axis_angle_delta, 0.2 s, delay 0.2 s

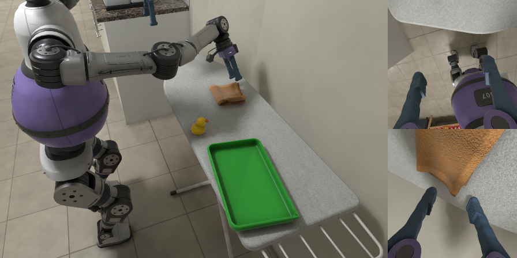R 698 -168 946, 25 -43 -87, 11 90 -41, 56. L 421 100 1132, 0 0 -100, 0 -100 0, 100. Camera 176 -1045 1563, 26 69 -68, 93 -36 0

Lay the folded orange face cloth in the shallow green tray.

right position: -0.6 0.2 1.5; rotation: 0.24 -0.53 -0.81 1.2
left position: 0.0 0.0 0.0
